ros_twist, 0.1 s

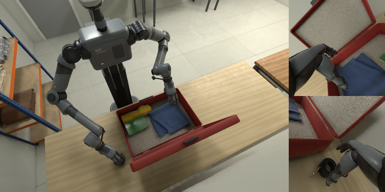R 614 -226 112, 13 9 -99, 82 55 16, 96, tips 17 -13 122, 29 107 123, 6 107 125, -18 108 121. L 451 270 263, 17 -1 -98, -98 7 -17, 96, tips 17 13 122, 29 -105 124, 6 -107 124, -18 -107 121. Base. Camera 883 -82 1172, -50 19 -85, 41 91 -4

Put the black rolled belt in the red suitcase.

right_twist: {linear: {x: 0.037, y: 0.013, z: -0.080}, angular: {x: -0.06, y: 0.18, z: -0.14}}
right_gripper: {position: 0.096}
right_thumb: {thumb_x: 0.000, thumb_y: 0.000, thumb_z: 0.000}
right_index: {index_x: 0.000, index_y: 0.000, index_z: 0.000}
right_middle: {middle_x: 0.000, middle_y: 0.000, middle_z: 0.000}
right_ring: {ring_x: 0.000, ring_y: 0.000, ring_z: 0.000}
left_twist: {linear: {x: 0.000, y: 0.000, z: 0.000}, angular: {x: 0.00, y: 0.00, z: 0.00}}
left_gripper: {position: 0.096}
left_thumb: {thumb_x: 0.000, thumb_y: 0.000, thumb_z: 0.000}
left_index: {index_x: 0.000, index_y: 0.000, index_z: 0.000}
left_middle: {middle_x: 0.000, middle_y: 0.000, middle_z: 0.000}
left_ring: {ring_x: 0.000, ring_y: 0.000, ring_z: 0.000}
cmd_vel: {linear: {x: 0.000, y: 0.000}, angular: {z: 0.00}}
